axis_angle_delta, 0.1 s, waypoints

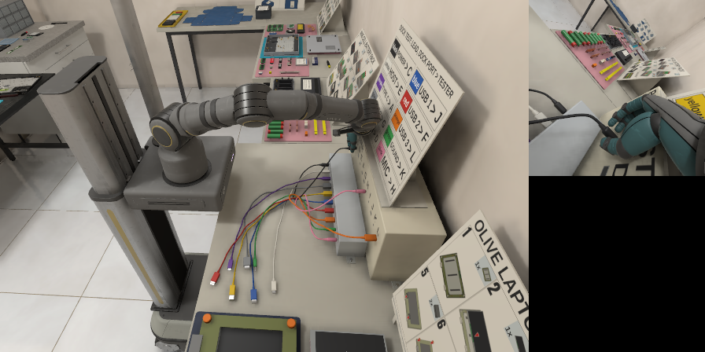R 573 145 135, 7 0 -100, 0 100 0, 19, tips 14 24 104, 20 54 105, 4 56 104. Base. Camera 390 -709 776, -10 74 -67, 100 8 -5

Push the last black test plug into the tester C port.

position: 0.0 0.0 0.0; rotation: -0.14 0.96 -0.25 0.1; gripper: 2.0; thumb: 0.0 -0.1 0.0; index: 0.0 0.1 0.0; middle: 0.0 0.1 0.0
base: 0.0 0.1 0.0
